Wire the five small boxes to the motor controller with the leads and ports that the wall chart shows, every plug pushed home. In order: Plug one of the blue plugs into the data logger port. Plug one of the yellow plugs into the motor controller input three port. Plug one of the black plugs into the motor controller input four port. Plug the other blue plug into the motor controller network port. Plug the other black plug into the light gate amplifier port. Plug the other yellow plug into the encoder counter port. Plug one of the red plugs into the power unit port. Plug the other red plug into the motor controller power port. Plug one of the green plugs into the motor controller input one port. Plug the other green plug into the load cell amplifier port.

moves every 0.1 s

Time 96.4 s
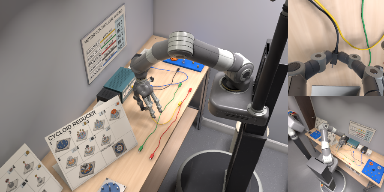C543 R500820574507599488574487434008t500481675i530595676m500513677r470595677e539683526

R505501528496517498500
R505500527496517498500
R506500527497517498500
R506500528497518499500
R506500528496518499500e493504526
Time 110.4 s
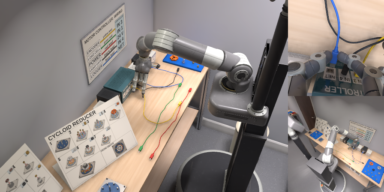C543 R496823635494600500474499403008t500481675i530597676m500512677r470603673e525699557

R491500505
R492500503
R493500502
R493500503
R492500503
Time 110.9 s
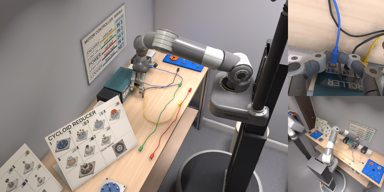C543 R493823637495600500474499403008t500481675i530597676m500512677r470603673e525701558

R493501502
hold
hold
Rt500509497m500487495r500503498
R496501501t500499500m500499500r500501500
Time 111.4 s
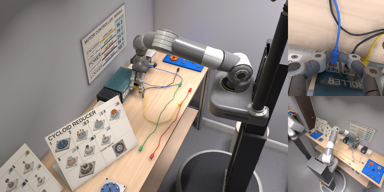C543 R493823637495600500474499403008t500481675i530597676m500513677r470602674e525701559

R497501501t500498500m500501500
R498501500t500498500m500502500
R499501500r500498501
R501501499500501501500i500502499m500503500r500500501
R504502496500502505500i500505497m500505501r500504498
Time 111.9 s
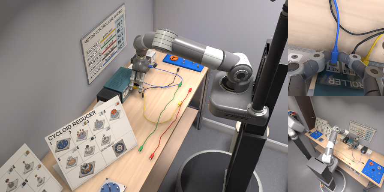C543 R492823637493600500473498404012t500478676i530598675m500513677r470602674e525701559

R508503493499504509500m500506501r500503498
R511504492499505510500r500502499
R510504492499504509500i500524483m500503501r500518486
R506503495500502506500t500505498i500519487m500494498r500517488
R501503498t500510496i500508495m500486495r500508494
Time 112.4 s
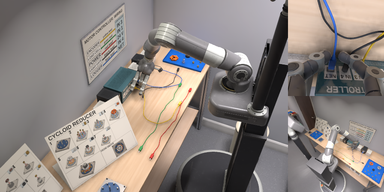C543 R496825634478598500468493406011t500479675i530619662m500513676r470619662e528694560

Rt500516494i500493505m500478491r500495503
R499501501t500519492i500492506m500475487r500492506
Rt500517493i500492505m500478489r500492505
R498500500t500519492i500492505m500476487r500492505
R495499501i500492505r500492505
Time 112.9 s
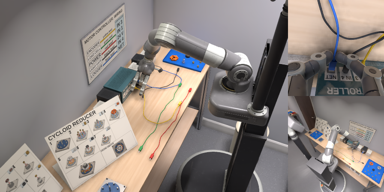C543 R496825634478598500467493406003t500482674i530607670m500508675r470607670e528694560

R492498502i500492505r500492505
R490497503i500492505r500492505
R488497503
R487497503
R489498502
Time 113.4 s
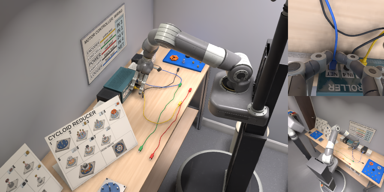C543 R495825635479598500467493406002t500482674i530598675m500508674r470599675e528695561

R489498502
hold
hold
R494499501
R498500500i500501499
R498499500t500513495i500507496m500484493r500506496
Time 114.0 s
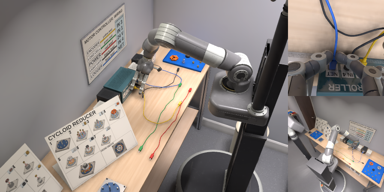C543 R495825635479598500467493406002t500482674i530598676m500508674r470598675e528694561

R498499500t500504499i500515491m500499500r500518488
R499498500t500497501i500523484m500510503r500518488
R500497499t500497501i500520486m500512503r500516489
R502493498t500497501m500512503r500512491
R507488498500500500500t500495501i500506495m500508501r500508493
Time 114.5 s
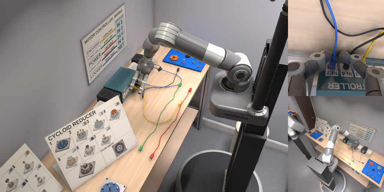C543 R495824635478598500468493406014t500479675i530622660m500517677r470618662e528693560

R513485498500502500500t500495501r500505496
R519485500500504499500t500497500i500501499
R524491509500510498500
R527498518499515497500
R528501524499517496500e497506510
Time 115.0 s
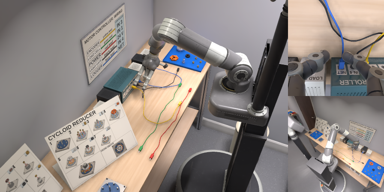C543 R506818638481598503454494411024t500476676i530625657m500523678r470625657e531688560

R529501524499518496500e497507511
R529501523499518497500e498506513
R530501524499518497500
R530501524498518497500
R529500524498518497500
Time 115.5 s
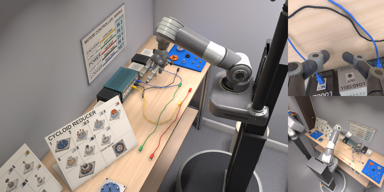C543 R521818650487599506429495430024t500476676i530625657m500523678r470625657e531690568

R529500524499517497500
R529501524499517497500
R529501524498518497500
R529501524497518497500
R529501524497518497500
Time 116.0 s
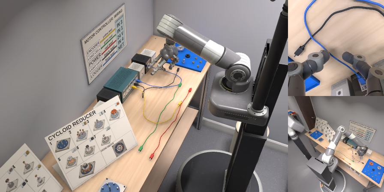C543 R538819663494600505409497458024t500476676i530625657m500523678r470625657e532694580

R529502524498518498500
R529504523498517498500
R528506522497517498500
R522506519498514499500
R516505513499510499500
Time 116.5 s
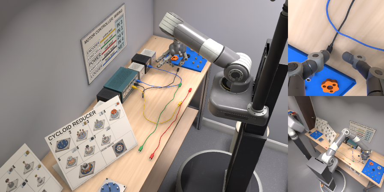C543 R554821676499600500400499491024t500476676i530625657m500523678r470625657e535699595

R508502506500505499500
hold
R500499500500500500500
hold
R500501500
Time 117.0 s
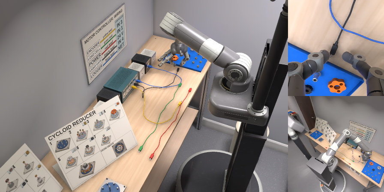C543 R557822678500600500400500498024t500476676i530625657m500523678r470625657e536700597

R499509500500501500500
R499517500
R499520501500501500500e496515504
R499519500
R500516499
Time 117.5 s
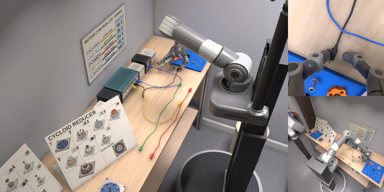C543 R556830678500600499400500499024t500476676i530625657m500523678r470625657e534706599

R500512500
R500507500
hold
Rt500504500m500496500
hold
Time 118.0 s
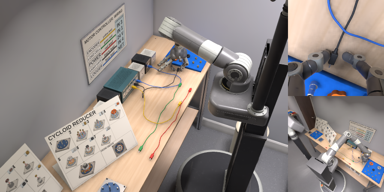C543 R556832678500600500400500499023t500476675i530625657m500522678r470625657e534708600

Rm500496500
Rt500504500m500495500
Rt500504500
Rt500504500m500496500
Rt500505500m500495500
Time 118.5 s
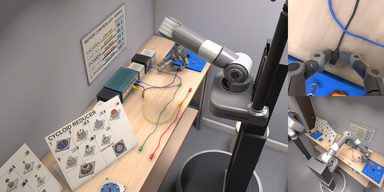C543 R557832678501600500400501499014t500479676i530625657m500516678r470625657e534708600

Rt500502500m500499500
Rt500507498i500498502m500490496r500498501
Rt500514495i500494505m500480491r500495504
Rt500520491i500493506m500472486r500493506
Rt500519492i500492506m500474487r500492506
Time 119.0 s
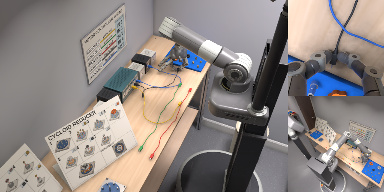C543 R557832678501600500400501499009t500480676i530621661m500512677r470621660e534708599

Ri500492506r500492506
Ri500492506r500492506
Ri500492505r500492505
Ri500492505r500492505
Ri500492505r500492505
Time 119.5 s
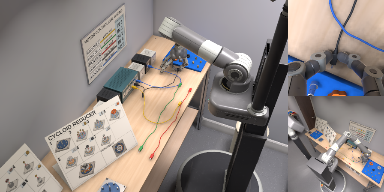C543 R557832678501600500400501499008t500481675i530610668m500512677r470609669e534708599

Ri500492505r500492505
R498501500i500492505r500492505
R498493500500498501500i500493504r500494503
R498482501500495501500
R497479502500489502500
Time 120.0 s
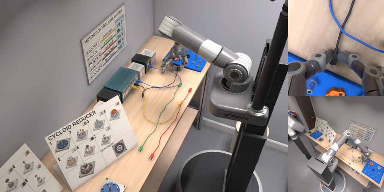C543 R556829678500600500400500495008t500481675i530598675m500512677r470598675e535705599

R495483502500484503500i500498500r500498501
R495489503500482503500
R495491504500482503500i500498500r500498501
R495492503500482503500
R495492503500482503500
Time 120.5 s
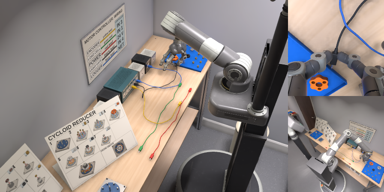C543 R553822680494600499407494463008t500481675i530595676m500512677r470596676e537700600

R494493504500482503500
R494494504500482503500
R493497504499482502500
R492499505499482502500
R492501506499482503500
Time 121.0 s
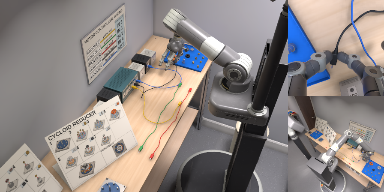C543 R549820682491599495426490433008t500481675i530595676m500512677r470596676e540699603

R492501505498482503500e503506509
R493502505498482502500
R492504505498482502500
R492505505498482503500
R492505505498482503500
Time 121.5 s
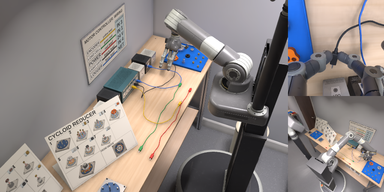C543 R545821685489599488454484412008t500481675i530595676m500512677r470596676e542703609

R488505506499483502500
R483504509499485502500
R480502510499491501500
R480501510
R486500506
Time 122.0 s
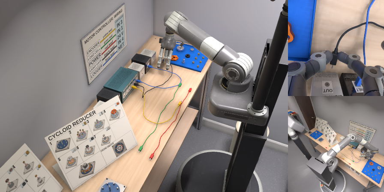C543 R537823689490598483475481405008t500481675i530595676m500512677r470596676e544709614

hold
hold
hold
R491499505
R482499509500499500500
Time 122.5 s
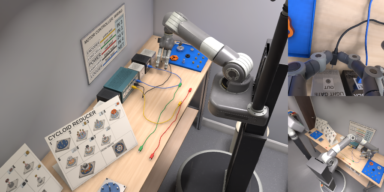C543 R533823691489598484474481405008t500481675i530595676m500512677r470596676e544710615

R480500510500499499500
R483500508
R487500506
R490500505
R492500504
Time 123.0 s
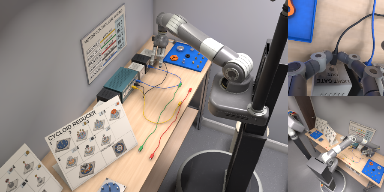C543 R525823695491598483475482405008t500481675i530595676m500512677r470596676e545715618

R494500503
R494500503
R493500503
hold
hold
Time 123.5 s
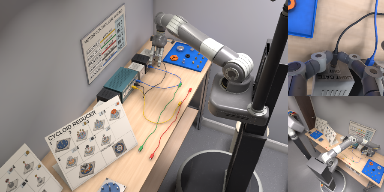C543 R523823697491598483475481405008t500482675i530595676m500513677r470596676e545717619

hold
Rt500509497m500487495
Rt500501500m500499500
R498499500t500498500m500501500
Rt500498500m500502500
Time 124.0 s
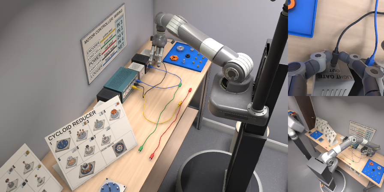C543 R522823697490598483475482405012t500480676i530595676m500515678r470596676e545716619

R499500499
R501500499t500499500i500502499r500502499
R503501498500501503500
R504501496501503506500
R506502494502505508500
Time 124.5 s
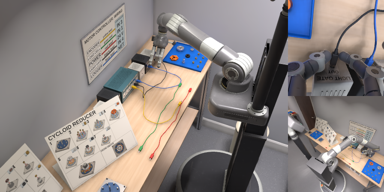C543 R523823695484598485473481406014t500479676i530597675m500516678r470597676e545714618

R507503493503506509500
R506502494502506507500
R504502496501504505500t500501500i500528482m500499500r500527481
R502502498t500504499i500525485m500495498r500525484
R501502499500500501500t500507498i500513492m500490496r500514491
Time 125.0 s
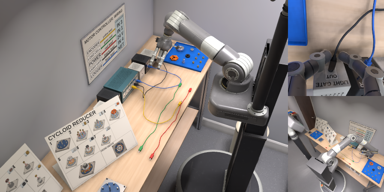C543 R525825693473596489468481407010t500480676i530620661m500513677r470620661e546708616

R499501500t500513495i500496503m500481492r500496503
Rt500519492m500474487
R499500500i500492506m500476488r500492506
R498499500t500520491i500492505m500475486r500492505
R494499501i500492505r500492505
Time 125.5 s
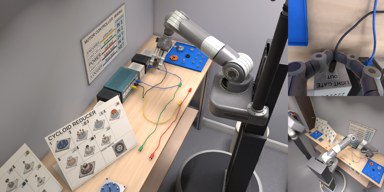C543 R525825694473596489468481407001t500483675i530608669m500507675r470608669e546708616

R492498502i500493504r500492505
R490498502i500492504r500492505
R488498503
R487498503i500494503
R487498502i500494503
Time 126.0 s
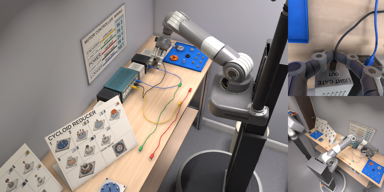C543 R524825695474596489467481407001t500483674i530599674m500507675r470600675e546709617

R488498501
hold
R488498502501499502500
hold
R489498502
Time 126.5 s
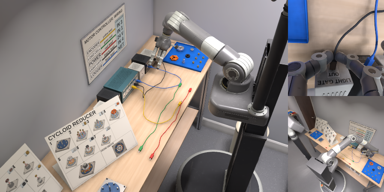C543 R524825695474596489467481408001t500483674i530595676m500507675r470599675e546710616

R493499501
R497500501t500519492m500476487
R498500501t500514495i500507496m500484492r500506496
R498499500t500504499i500517491m500499499r500518489
R498498500t500497501i500522486m500510503r500518488
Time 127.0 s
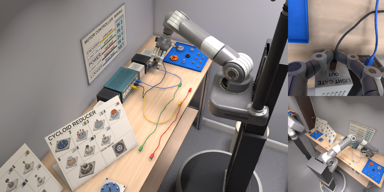C543 R524825695473596490468481407003t500483675i530606671m500509676r470611668e546709616

R499498500t500496501i500520487m500511503r500514490
R502493500t500495501i500515489m500511503r500506495
R507488498500500500500t500494501i500509493m500507501
R512485493500502500500t500494500m500505500r500506495
R514484487500504499500t500497500
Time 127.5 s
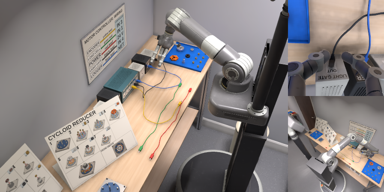C543 R528819693473596490466481408023t500476676i530624658m500522678r470618663e546704615

R512490479500509498500m500501500r500505496
R509497471500515497500r500505496
R508501467500517497500r500505496
R508501467500517497500r500503497
R508500467500517497500e488487467
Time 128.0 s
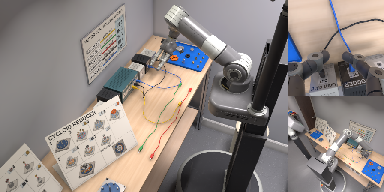C543 R533818677475597498440483421024t500475676i530625657m500522678r470624658e541693600

R508500467499518496500
R508500466499518496500
R508500466499517497500
R508500467499517497500
R508500467499517497500
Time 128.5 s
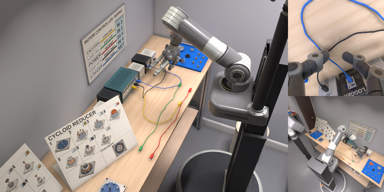C543 R538818658481598505417487446024t500475676i530625657m500522678r470624657e537686583

R508501466499517497500
R508501466498517497500
R508500467498517497500
R508500467498517497500
R508500467498517497500e500494471
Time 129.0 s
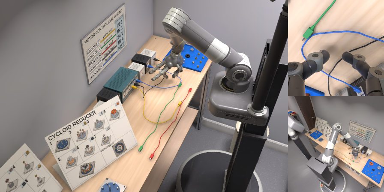C543 R542818640488599507403490477024t500475676i530625657m500522678r470624657e537680568

R508500467498517497500
R507500467498518497500
R508500467498518498500
R508501467497517498500
R508501467497517498500
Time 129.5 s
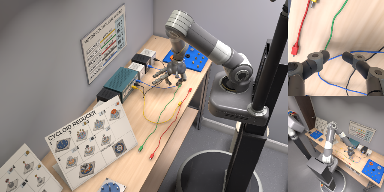C543 R546818621494600506401493512024t500475676i530625657m500522678r470624657e540676553

R508501467497517498500
R508501467497517498500
R508502468497517498500e505496480
R507503469497517498500
R507504469497517499500
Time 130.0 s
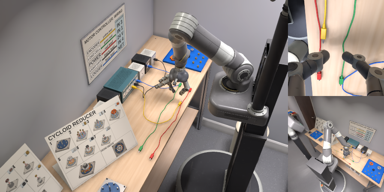C543 R550819603499600503410498544024t500475676i530625657m500522678r470625657e543672542

R508505470497517499500
R507505475498514499500
R504504482498510500500
R502502491
R501501498499501500500
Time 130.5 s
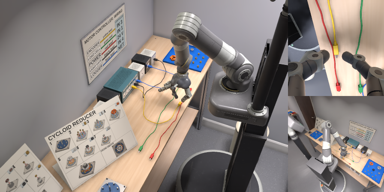C543 R553821593500600500420500561024t500475676i530625657m500522678r470624657e546670539

hold
hold
R500509501
R499517501
R499520501500501500500e483519504
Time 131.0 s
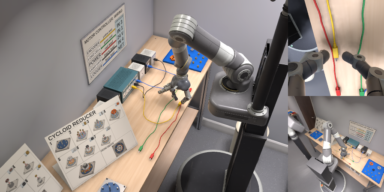C543 R553825593500600500420500561024t500475676i530625657m500522678r470625657e542673540

R499518501
R500516500
R500512500
R500507500
hold
